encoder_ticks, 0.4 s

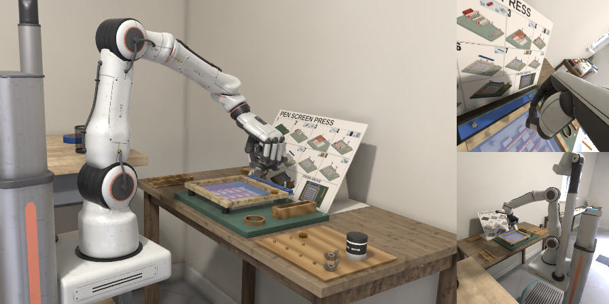R joints -8 2 113 -62 72 73, 571 -53 93, 0 -2 -100, 42 -91 2, 0, tips 24 56 154, 26 75 156, 9 62 97, -14 58 86, -30 57 78. Torso joints 351. Base. Camera -494 -1095 455, 64 74 -20, 76 -65 3
1953,2069,3328,1338,2872,2878,0,24,56,154,26,75,156,9,62,97,-14,58,86,-30,57,78,351,0,0,2048

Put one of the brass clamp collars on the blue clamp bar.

2086,1973,3465,1400,2635,2773,13,24,42,154,24,91,156,9,60,103,-14,57,93,-30,56,81,351,0,0,2048
